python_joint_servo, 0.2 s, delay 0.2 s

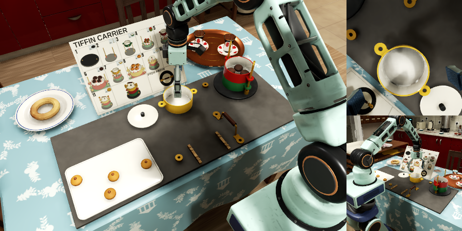R joints 4 51 7 79 -8 50 -54, 620 6 132, 0 -1 -100, -86 51 0, 138. Torso joints 392. Base. Camera -45 368 829, 58 -29 -76, -47 -88 -2
arm.servo_j([0.064, 0.888, 0.124, 1.383, -0.136, 0.881, -0.939])
arm.gripper.move(0.138)
torso.move(0.392)
base.move(0.000, 0.000, 0.000)

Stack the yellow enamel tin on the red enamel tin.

arm.servo_j([0.067, 0.926, 0.126, 1.383, -0.137, 0.840, -0.944])
